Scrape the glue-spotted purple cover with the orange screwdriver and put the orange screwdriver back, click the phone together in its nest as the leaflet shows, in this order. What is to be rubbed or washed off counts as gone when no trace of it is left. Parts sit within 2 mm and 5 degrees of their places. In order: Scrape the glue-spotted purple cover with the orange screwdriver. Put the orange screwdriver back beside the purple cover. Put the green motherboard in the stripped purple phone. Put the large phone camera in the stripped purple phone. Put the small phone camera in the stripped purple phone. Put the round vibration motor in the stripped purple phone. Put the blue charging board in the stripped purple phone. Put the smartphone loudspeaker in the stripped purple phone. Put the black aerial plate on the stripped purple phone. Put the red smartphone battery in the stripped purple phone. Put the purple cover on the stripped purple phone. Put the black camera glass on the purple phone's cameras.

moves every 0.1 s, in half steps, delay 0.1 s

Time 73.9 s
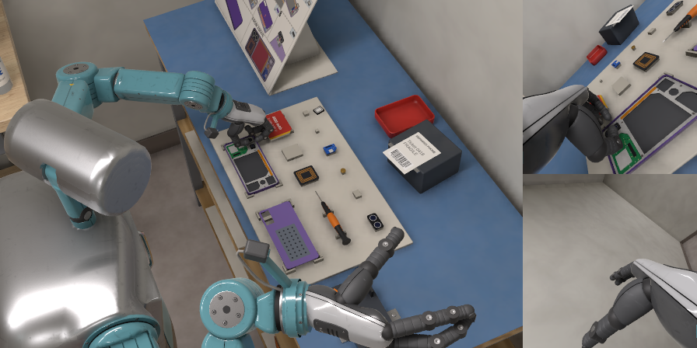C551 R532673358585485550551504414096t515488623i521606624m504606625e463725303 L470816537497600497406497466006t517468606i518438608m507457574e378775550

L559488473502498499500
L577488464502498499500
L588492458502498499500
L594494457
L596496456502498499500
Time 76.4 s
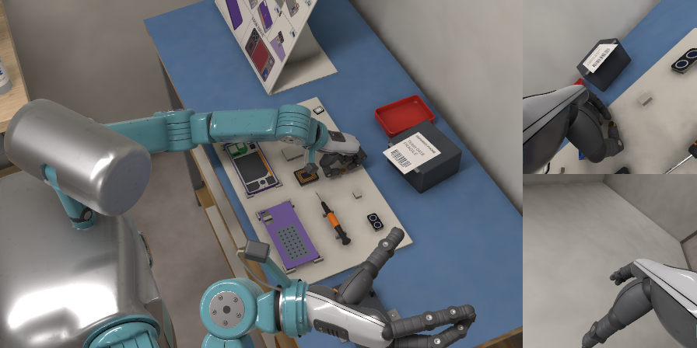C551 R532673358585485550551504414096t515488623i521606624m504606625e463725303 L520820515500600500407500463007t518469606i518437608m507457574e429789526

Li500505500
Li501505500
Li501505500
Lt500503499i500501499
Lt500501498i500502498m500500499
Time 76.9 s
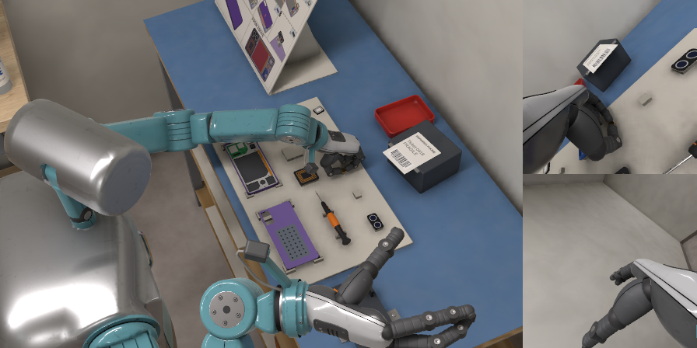C551 R532673358585485550551504414096t515488623i521606624m504606625e463725303 L520820515500600500407500463001t517465607i519443609m507457574e429789526

Li500501499m500500497
Lt500498500i500502500
Lm500500497
Li500502499m500500497
hold
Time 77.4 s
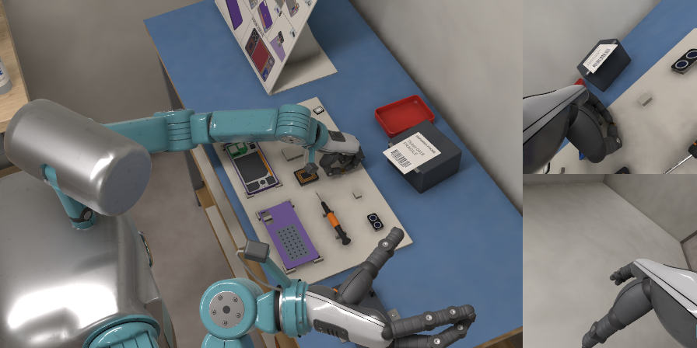C551 R532673358585485550551504414096t515488623i521606624m504606625e463725303 L520820515500600500407500463001t517466606i519444608m507456570e429789526

hold
L500498500
L496494501
L483486500
L464480498
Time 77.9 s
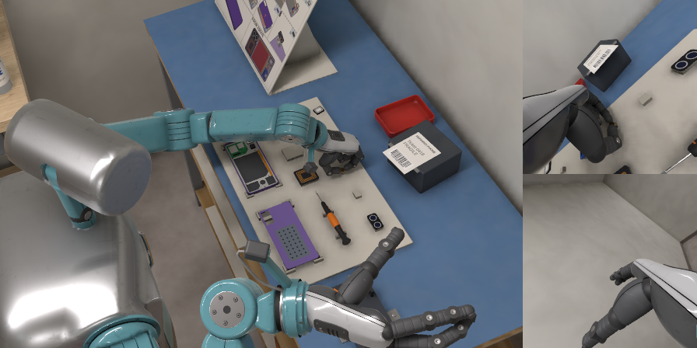C551 R532673358585485550551504414096t515488623i521606624m504606625e463725303 L519818514500600500407500463001t517466607i519444608m507457569e428789527

L441478495e460502530
L421484494e444504539
L405490493
L397496491
L397502491
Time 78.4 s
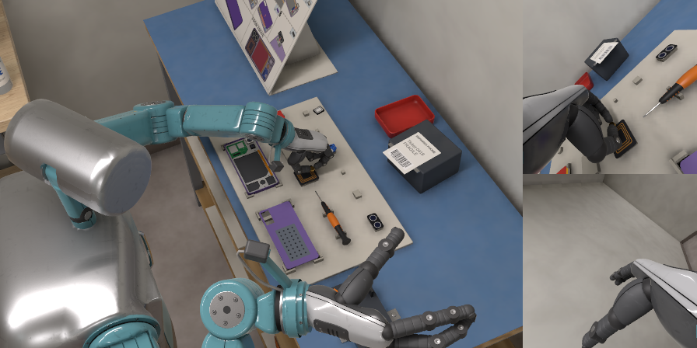C551 R532673358585485550551504414096t515488623i521606624m504606625e463725303 L498814513501600500407501463001t517466607i519444608m507457569e413790536

L402508492
L415514493
L429520496
L449518497
L469514497
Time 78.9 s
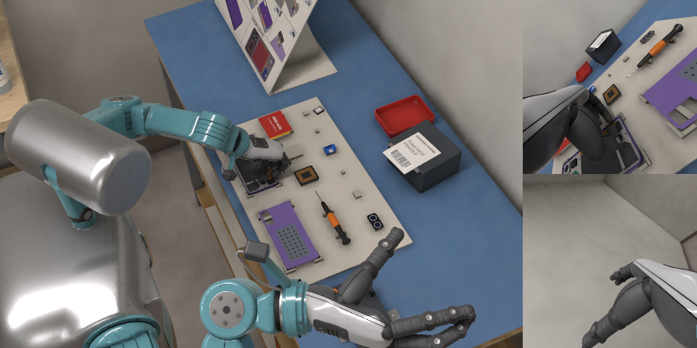C551 R532673358585485550551504414096t515488623i521606624m504606625e463725303 L478817511500600500407501463001t517466607i519444608m507457569e397791541

L486508497
hold
hold
hold
L500504500493500500500
L499508503487500499500
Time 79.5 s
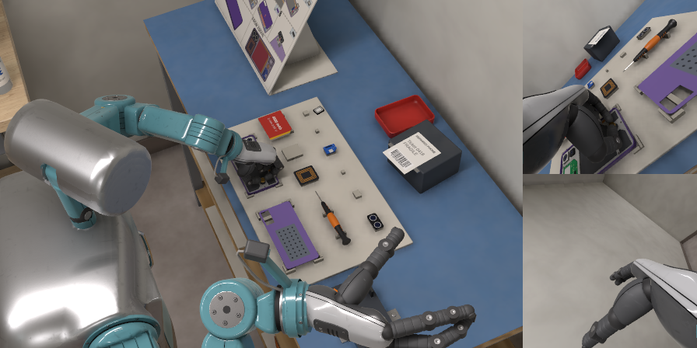C551 R532673358585485550551504414096t515488623i521606624m504606625e463725303 L475819511500600500407500463001t517466607i519444608m507457569e394791541

L499508503490500500500t500497498
L498506501
L500506500
L500506500
hold
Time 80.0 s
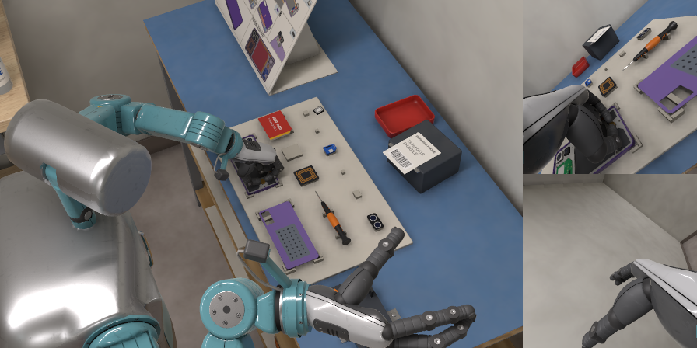C551 R532673358585485550551504414096t515488623i521606624m504606625e463725303 L475821511500600494407498463001t517466606i519444608m507457569e391791542

hold
hold
L499502498
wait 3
Lt500499500i500501500
Lt500501500i500501500
Li500499500
